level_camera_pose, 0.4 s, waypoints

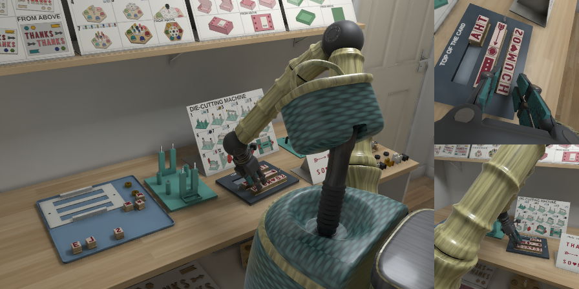R 174 845 1379, 40 85 34, 65 0 -76, 36. Camera 914, 1 45 89, 100 -3 0
R544711595540585534565500424036

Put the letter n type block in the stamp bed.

R531706587540585535565501424036
